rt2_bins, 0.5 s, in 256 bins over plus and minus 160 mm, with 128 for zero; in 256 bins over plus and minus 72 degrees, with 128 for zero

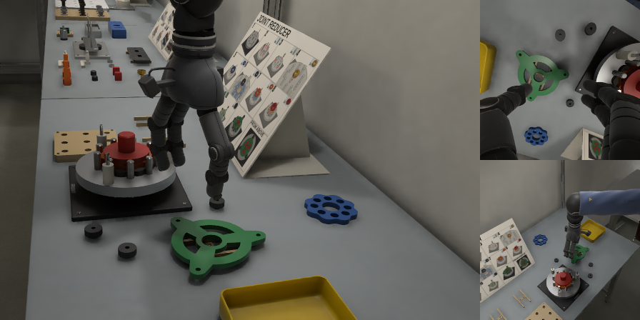R 510 -660 114, 1 0 -100, -7 100 0, 92, tips 0 -63 177, 15 51 178, -15 53 178. Base. Camera 141 -1259 450, 56 72 -41, 81 -58 8

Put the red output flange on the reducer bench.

0 124 160 148 128 128 117 144 128 138 126 128 124 124 128 124 124 128 128 128
